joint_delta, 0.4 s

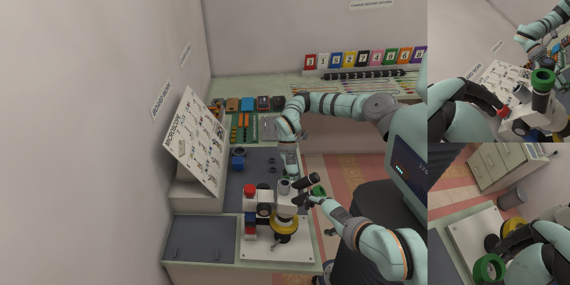R joints 57 64 -38 125 115 -89 -3, 413 -148 959, 18 -13 -98, -5 99 -14, 30, tips 13 17 104, 18 60 105, 3 60 105. L joints 52 78 -17 128 121 -55 8, 420 133 1124, 20 -42 -89, -36 81 -46, 54, tips 12 -6 105, 17 -73 105, 3 -73 105. Torso joints 223. Base. Camera 623 505 1681, 3 -79 -62, -99 5 -12

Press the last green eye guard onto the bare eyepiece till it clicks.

R720496465521637382551485t501517496i500490497m500494498 L499500500500500500500501t500500500i500500500m500500500 B500500500
